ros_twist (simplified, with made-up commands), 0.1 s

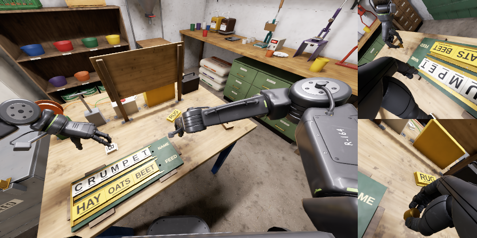R 475 -18 86, 0 -1 -100, 95 30 0, 12, tips 13 26 104, 20 50 105, 5 51 105, -8 35 47, -18 35 42. L 380 306 149, 0 -1 -100, -18 98 -1, 81, tips 13 11 103, 20 -89 104, 6 -90 105, -8 -34 55, -17 -33 50. Base. Camera 134 -1 541, 69 -2 -72, -3 -100 0

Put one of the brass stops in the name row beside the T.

right_twist: {linear: {x: -0.098, y: 0.256, z: -0.009}, angular: {x: 0.00, y: 0.00, z: 0.00}}
right_gripper: {position: 0.001}
right_thumb: {thumb_x: 0.000, thumb_y: 0.000, thumb_z: 0.000}
right_index: {index_x: 0.000, index_y: 0.000, index_z: 0.000}
right_middle: {middle_x: 0.000, middle_y: 0.000, middle_z: 0.000}
right_ring: {ring_x: 0.000, ring_y: 0.000, ring_z: 0.000}
right_little: {little_x: 0.000, little_y: 0.000, little_z: 0.000}
left_twist: {linear: {x: 0.000, y: 0.004, z: -0.001}, angular: {x: 0.00, y: 0.00, z: 0.00}}
left_gripper: {position: 0.081}
left_thumb: {thumb_x: 0.000, thumb_y: 0.000, thumb_z: 0.000}
left_index: {index_x: 0.000, index_y: 0.000, index_z: 0.000}
left_middle: {middle_x: 0.000, middle_y: 0.000, middle_z: 0.000}
left_ring: {ring_x: 0.000, ring_y: 0.000, ring_z: 0.000}
left_little: {little_x: 0.000, little_y: 0.000, little_z: 0.000}
cmd_vel: {linear: {x: 0.000, y: 0.000}, angular: {z: 0.00}}
